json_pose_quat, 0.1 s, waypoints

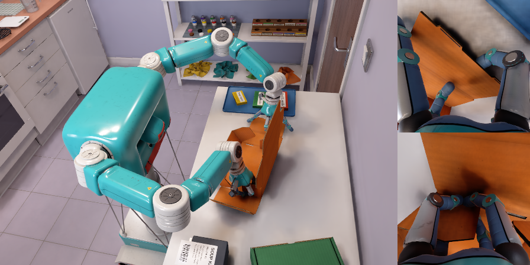R 512 -118 11, 31 -4 -95, -61 76 -23, 3, tips 0 -10 121, 7 0 118, 0 7 118, -6 0 118. L 552 232 6, -4 -19 -98, 18 96 -20, 45, tips 0 29 111, 92 0 112, 0 -29 111, -96 0 108. Base. Camera 592 -751 973, -25 66 -71, 96 24 -11
{"right": {"position": [0.512, -0.118, 0.011], "rotation": [0.140, -0.342, 0.926, -0.072], "gripper": 0.003, "thumb": [0.000, -0.010, 0.121], "index": [0.007, 0.000, 0.118], "middle": [0.000, 0.007, 0.118], "ring": [-0.006, 0.000, 0.118]}, "left": {"position": [0.552, 0.232, 0.006], "rotation": [0.011, -0.092, -0.991, 0.098], "gripper": 0.045, "thumb": [0.000, 0.029, 0.111], "index": [0.092, 0.000, 0.112], "middle": [0.000, -0.029, 0.111], "ring": [-0.096, 0.000, 0.108]}, "base": [0.000, 0.000, 0.000]}

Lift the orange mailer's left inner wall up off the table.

{"right": {"position": [0.510, -0.119, -0.004], "rotation": [0.133, -0.346, 0.926, -0.073], "gripper": 0.000, "thumb": [0.000, 0.007, 0.109], "index": [-0.013, 0.000, 0.104], "middle": [0.000, -0.014, 0.103], "ring": [0.014, 0.000, 0.103]}, "left": {"position": [0.551, 0.217, 0.011], "rotation": [0.008, -0.092, -0.995, 0.039], "index": [0.096, 0.000, 0.108], "middle": [0.000, -0.030, 0.111], "ring": [-0.096, 0.000, 0.109]}}
